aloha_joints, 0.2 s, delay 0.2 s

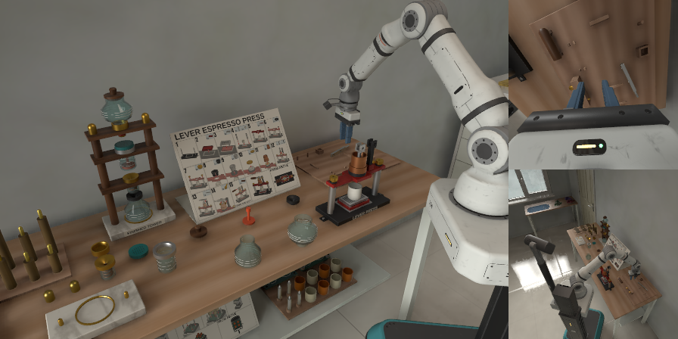R joints 58 44 92 0 45 -83, 375 -493 119, -1 1 -100, 43 -90 -1, 32. Torso joints 539. Base. Camera 536 899 717, 13 -87 -47, -99 -13 -2
[1.004, 0.769, 1.610, 0.004, 0.777, -1.446, 0.29, 0.539, 0.000, 0.000, 0.000]

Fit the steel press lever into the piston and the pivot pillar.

[1.048, 1.019, 1.270, 0.003, 0.854, -1.890, 0.29, 0.539, 0.000, 0.000, 0.000]
